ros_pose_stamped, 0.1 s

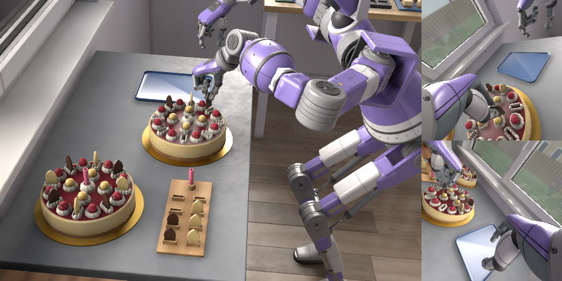R 477 -173 972, 0 0 -100, 94 34 0, 25, tips 15 19 125, 15 75 126, 6 43 74, -10 40 66. L 514 97 944, 0 1 -100, -82 57 1, 0, tips 16 -37 124, 17 -53 126, 7 -44 67, -10 -41 60. Base. Camera 678 1414 1756, -11 -80 -59, -99 10 4
right_pose: {position: {x: 0.4773, y: -0.1725, z: 0.9722}, orientation: {x: 0.575, y: 0.818, z: -0.001, w: 0.001}}
right_gripper: {position: 0.0249}
right_thumb: {thumb_x: 0.0151, thumb_y: 0.0189, thumb_z: 0.1247}
right_index: {index_x: 0.0149, index_y: 0.0745, index_z: 0.1256}
right_middle: {middle_x: 0.0065, middle_y: 0.0432, middle_z: 0.0743}
right_ring: {ring_x: -0.0102, ring_y: 0.0403, ring_z: 0.0657}
left_pose: {position: {x: 0.5142, y: 0.0972, z: 0.9440}, orientation: {x: -0.461, y: 0.887, z: 0.004, w: 0.001}}
left_gripper: {position: 0.0000}
left_thumb: {thumb_x: 0.0156, thumb_y: -0.0367, thumb_z: 0.1243}
left_index: {index_x: 0.0167, index_y: -0.0528, index_z: 0.1257}
left_middle: {middle_x: 0.0067, middle_y: -0.0437, middle_z: 0.0673}
left_ring: {ring_x: -0.0099, ring_y: -0.0414, ring_z: 0.0600}
base: {forward: 0.0000, left: 0.0000, turn_left: 0.000}

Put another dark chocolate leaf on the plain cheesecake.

right_pose: {position: {x: 0.4772, y: -0.1726, z: 0.9723}, orientation: {x: 0.575, y: 0.818, z: -0.001, w: 0.001}}
right_gripper: {position: 0.0246}
right_thumb: {thumb_x: 0.0152, thumb_y: 0.0189, thumb_z: 0.1247}
right_index: {index_x: 0.0148, index_y: 0.0745, index_z: 0.1256}
right_middle: {middle_x: 0.0065, middle_y: 0.0434, middle_z: 0.0738}
right_ring: {ring_x: -0.0102, ring_y: 0.0403, ring_z: 0.0658}
left_pose: {position: {x: 0.5058, y: 0.0699, z: 0.9380}, orientation: {x: -0.386, y: 0.922, z: 0.001, w: -0.003}}
left_thumb: {thumb_x: 0.0160, thumb_y: -0.0418, thumb_z: 0.1231}
left_index: {index_x: 0.0174, index_y: -0.0468, index_z: 0.1241}
left_middle: {middle_x: 0.0067, middle_y: -0.0437, middle_z: 0.0671}
left_ring: {ring_x: -0.0099, ring_y: -0.0415, ring_z: 0.0599}
